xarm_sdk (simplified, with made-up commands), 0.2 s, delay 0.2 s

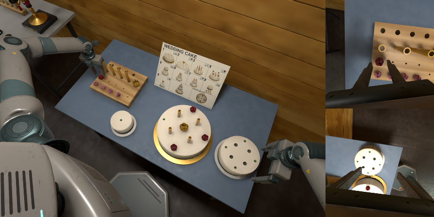R 592 -344 297, -4 13 -99, -97 -26 0, 128. L 475 686 102, 0 0 -100, 50 -87 0, 52. Base. Camera 231 -172 1116, 30 33 -90, 69 -72 -3
right.set_servo_cartesian([592.4, -343.8, 296.9, -180.0, 8.0, -75.0])
right.set_gripper_position(850)
left.set_servo_cartesian([474.9, 686.1, 101.7, 180.0, -0.1, 29.8])
left.set_gripper_position(344)
base.move(0.0, 0.0, 0.0)

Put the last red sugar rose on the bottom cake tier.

right.set_servo_cartesian([592.3, -343.8, 296.9, -179.9, 8.0, -75.0])
left.set_servo_cartesian([473.2, 687.1, 69.7, 180.0, -0.1, 29.8])
base.move(0.0, -0.1, 0.0)
